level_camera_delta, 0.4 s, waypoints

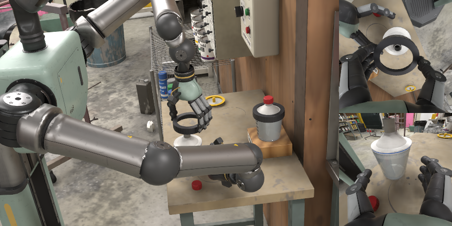R 0 820 1177, -55 24 80, 82 0 57, 113, tips 0 -66 145, 23 63 147, 0 64 147, -23 63 147. L -21 700 1225, -1 100 1, -82 -1 58, 94, tips 0 58 145, 23 -49 147, 0 -53 147, -23 -49 147. Base. Camera 868, -6 48 88, 99 12 0

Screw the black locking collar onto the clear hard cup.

R476510533500500500501t500500500i500500500m500500500r500500500 L500500500500500500485t500477500i500511500m500514500r500513500 B500500500
